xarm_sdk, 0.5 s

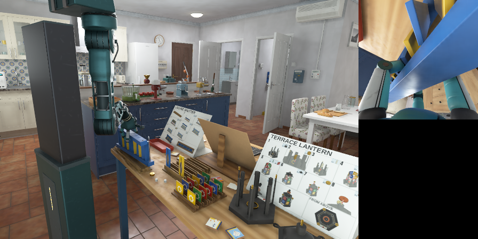R 347 218 130, 9 26 -96, -98 19 -4, 12, tips 0 -19 150, 12 7 149, -8 5 149. Base. Camera -419 -825 589, 75 62 -25, 64 -77 2
arm.set_servo_cartesian([347.4, 217.6, 130.5, -177.6, 16.0, -100.3])
arm.set_gripper_position(70)
arm.move_thumb(0.0, -19.1, 150.2)
arm.move_index(12.5, 7.2, 149.2)
arm.move_middle(-8.2, 4.8, 149.3)
base.move(0.0, 0.0, 0.0)

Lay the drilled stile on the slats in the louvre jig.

arm.set_servo_cartesian([349.6, 216.9, 130.0, -178.6, 16.0, -100.5])
arm.set_gripper_position(33)
arm.move_thumb(0.0, -15.4, 150.3)
arm.move_index(9.6, 5.2, 149.0)
arm.move_middle(-4.8, 2.5, 148.4)
base.move(0.1, 0.0, 0.0)
